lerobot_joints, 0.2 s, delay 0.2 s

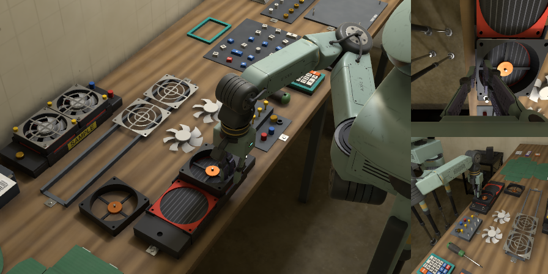R joints 63 101 -70 142 -68 93 -13, 503 50 62, 0 0 -100, 100 6 0, 14. Torso joints 574. Base. Camera 20 813 1025, 43 -59 -68, -80 -60 1
{"j1.pos": 63.3, "j2.pos": 100.9, "j3.pos": -69.9, "j4.pos": 141.6, "j5.pos": -67.6, "j6.pos": 93.4, "j7.pos": -12.7, "grip.pos": 12, "t1.pos": 573.9, "forward.pos": 0.0, "left.pos": 0.0, "turn_left.pos": 0.0}

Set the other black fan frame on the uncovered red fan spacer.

{"j1.pos": 63.3, "j2.pos": 101.2, "j3.pos": -69.2, "j4.pos": 141.4, "j5.pos": -67.0, "j6.pos": 93.6, "j7.pos": -12.7, "grip.pos": 13, "t1.pos": 573.9, "forward.pos": 0.0, "left.pos": -0.1, "turn_left.pos": 0.0}
